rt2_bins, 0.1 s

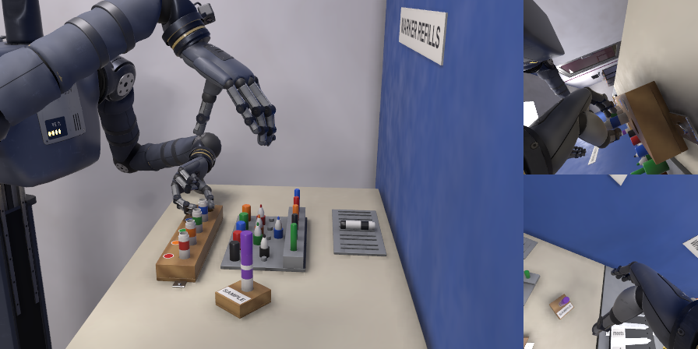R 580 -131 324, 0 0 -100, 100 0 0, 96, tips 15 -12 123, 21 106 124, 4 106 125, -13 107 122, -28 104 102. L 353 151 68, 76 -55 -36, 59 81 1, 30, tips 15 -24 124, 24 -69 126, 6 -68 125, -10 -41 61, -22 -40 55. Base. Camera 945 -867 517, -38 87 -31, 92 39 -1

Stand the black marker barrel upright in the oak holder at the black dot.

0 128 128 128 128 128 128 0 128 128 128 128 128 128 128 128 128 128 128 128 128 128 128 128 128 130 128 128 128 176 128 128 128 128 128 128 128 128 128 128 128 129 128 128 129 128 128 128
